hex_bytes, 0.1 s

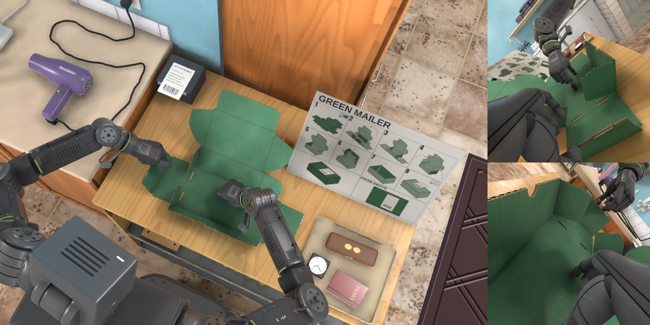R -16 1438 424, 4 99 11, -85 -2 53, 56, tips 13 -9 102, 13 82 106, 5 36 62, -8 34 55, -18 33 50. L -231 1382 509, 19 98 -4, -95 19 23, 24, tips 12 -16 89, 13 -69 91, 5 -37 62, -8 -34 55, -18 -33 50. Base. Camera 2230, 2 94 35, 100 -2 0

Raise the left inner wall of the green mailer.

8008008008008008007DD8008008008008008008008008008008008008008008007F783980C7F080C80AA8580180C7FD800800800800800800800800800800800800800800800
